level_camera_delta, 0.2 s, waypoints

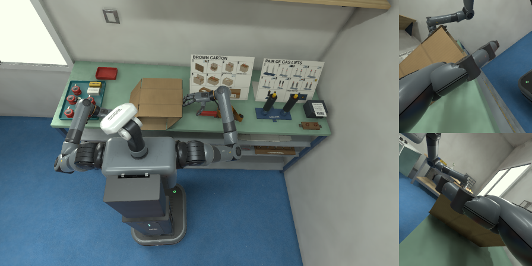R 43 1093 818, -46 89 1, -89 -46 -1, 37, tips 113 51 56, 29 106 124, 6 104 125, -18 107 121. L -441 1225 753, 30 95 0, -95 30 -2, 35, tips 113 -51 56, 29 -103 125, 6 -102 125, -18 -102 122. Base. Camera 2044, 7 86 50, 100 -8 0

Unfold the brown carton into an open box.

R496502499499499498502t500500500i500500500m500503500r500496501 L504501500500500501503t500500500i500497499m500496500r500495499 B500500500
